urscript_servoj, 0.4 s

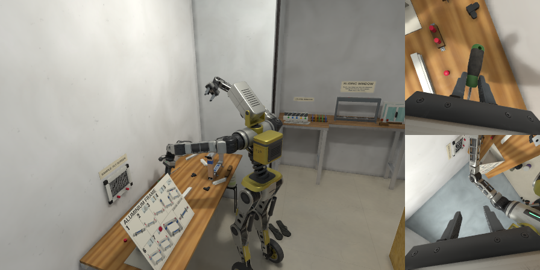R joints 117 8 -79 42 -13 93 60, 424 64 633, -47 81 -34, -28 -51 -82, 50. L joints 87 54 -111 74 -102 78 110, 488 448 104, -6 32 -94, 99 -7 -8, 26. Torso joints 470. Base. Camera -927 1145 1061, 74 -55 -39, -62 -79 -6
servoj([2.0410, 0.1430, -1.3812, 0.7317, -0.2306, 1.6178, 1.0439]) # right
rq_move(139) # right
servoj([1.5243, 0.9377, -1.9295, 1.2898, -1.7822, 1.3614, 1.9112]) # left
rq_move(195) # left
set_torso([0.470])
set_base([0.000, 0.000, 0.0000])

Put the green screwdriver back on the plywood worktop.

servoj([1.4141, 0.8002, -2.0415, 1.0484, -1.8955, 1.3416, 2.2034]) # left
rq_move(255) # left
set_base([0.000, 0.000, 0.0004])
